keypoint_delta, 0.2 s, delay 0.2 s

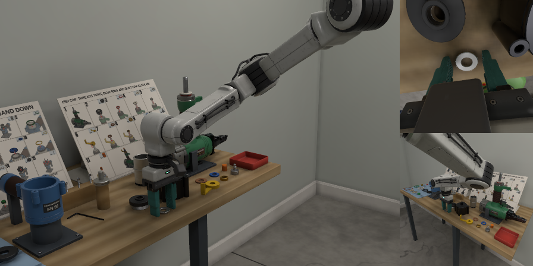R -115 542 1154, 0 100 0, 66 0 75, 50. Camera 555, -1 28 96, 100 3 0

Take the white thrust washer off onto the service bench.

R500442501500500501500500501
